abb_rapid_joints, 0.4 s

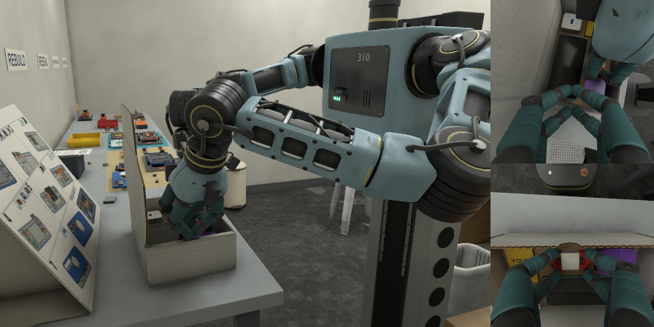R joints 75 4 -83 68 74 -90 -27, 499 33 869, 0 0 -100, 0 100 0, 35, tips 19 -26 131, 19 25 131, -19 24 131, -19 -24 131. L joints 52 37 -46 90 77 -85 50, 538 128 914, 10 -46 -88, -98 -20 0, 0, tips 19 6 130, 19 -8 130, -19 -7 130, -19 6 129. Torso joints 675. Base. Camera 669 689 1166, -37 -89 -26, -92 38 0
T_ROB_R: MoveAbsJ [75.3,3.7,-82.7,67.7,74.3,-90.2,-27.0], vmax, fine, tool0;
T_ROB_R: g_MoveTo 35.5;
T_ROB_R: Set_thumb [19.1,-26.5,131.3];
T_ROB_R: Set_index [18.6,25.2,130.7];
T_ROB_R: Set_middle [-18.6,23.9,131.1];
T_ROB_R: Set_ring [-18.6,-24.2,130.9];
T_ROB_L: MoveAbsJ [51.9,37.1,-45.6,90.3,77.2,-85.2,49.9], vmax, fine, tool0;
T_ROB_L: g_MoveTo 0.0;
T_ROB_L: Set_thumb [18.6,5.6,130.4];
T_ROB_L: Set_index [18.6,-7.6,130.4];
T_ROB_L: Set_middle [-18.6,-6.8,129.6];
T_ROB_L: Set_ring [-18.6,6.4,129.4];
Set_torso [674.6];
Set_base [0.0,0.0,0.0];

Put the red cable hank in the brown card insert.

T_ROB_R: MoveAbsJ [75.2,4.1,-82.7,68.2,74.1,-89.9,-27.0], vmax, fine, tool0;
T_ROB_R: g_MoveTo 44.0;
T_ROB_R: Set_thumb [18.1,-30.5,131.3];
T_ROB_R: Set_index [18.6,30.8,130.7];
T_ROB_R: Set_middle [-18.6,30.3,131.1];
T_ROB_R: Set_ring [-18.6,-30.6,130.9];
T_ROB_L: MoveAbsJ [51.6,37.0,-45.7,89.9,77.3,-85.0,49.7], vmax, fine, tool0;
T_ROB_L: Set_thumb [18.6,4.2,129.6];
T_ROB_L: Set_index [18.6,-4.6,128.8];
T_ROB_L: Set_middle [-18.6,-4.6,129.5];
T_ROB_L: Set_ring [-18.6,3.4,128.7];
